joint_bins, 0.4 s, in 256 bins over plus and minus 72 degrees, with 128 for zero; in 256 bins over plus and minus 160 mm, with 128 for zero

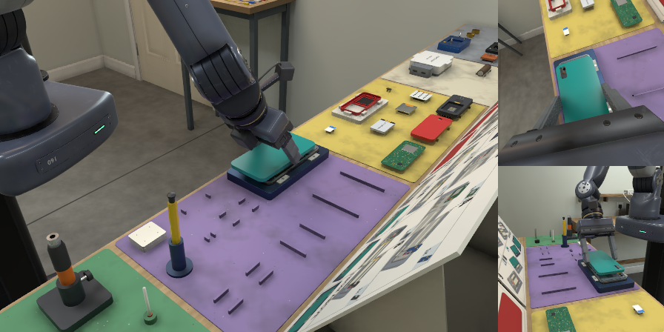R joints -7 49 100 70 34 55, 498 173 49, 18 55 -82, 95 -33 -1, 78. Torso joints 545. Base. Camera 713 -456 449, -33 77 -55, 92 38 -1

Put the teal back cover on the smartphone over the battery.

125 130 125 129 126 130 168 128 128 128 128
